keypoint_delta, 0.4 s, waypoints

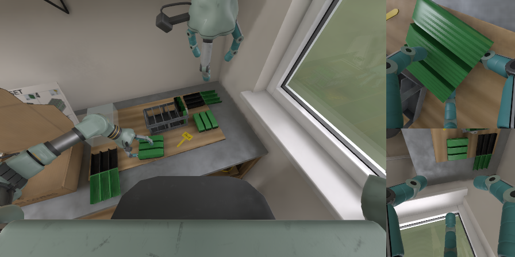R 44 190 346, 8 96 28, 25 -29 93, 75, tips 0 -46 147, 39 22 147, -39 23 147. L -248 634 343, 50 86 6, -32 25 -91, 75, tips 0 46 147, 40 -23 147, -39 -23 147. Base. Head 0 54. Camera 678, 0 81 58, 100 0 0

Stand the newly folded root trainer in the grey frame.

R500500499499501497501498505t500500500i500500500m500500500 L557423507482506494488509502t500500500i500499500m499500500 B500500500 E500500
